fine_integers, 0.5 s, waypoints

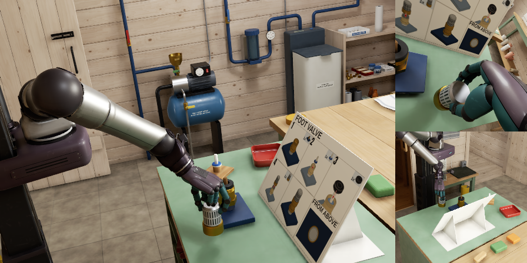R 386 -261 120, -1 1 -100, 78 -62 -1, 41, tips 16 18 124, 24 74 125, 6 74 125, -10 43 56, -22 42 51. Camera -14 -1262 805, 33 86 -39, 91 -40 -12
38627,-26124,12021,-28182,-13587,-5,4121,1562,1773,12429,2447,7422,12534,638,7364,12530,-996,4274,5559,-2199,4208,5089

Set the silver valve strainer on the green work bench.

38110,-26732,9609,-30165,-8721,-4,2670,1991,5762,11027,2187,5385,12015,617,5557,11920,-1006,4296,5527,-2163,4208,5091
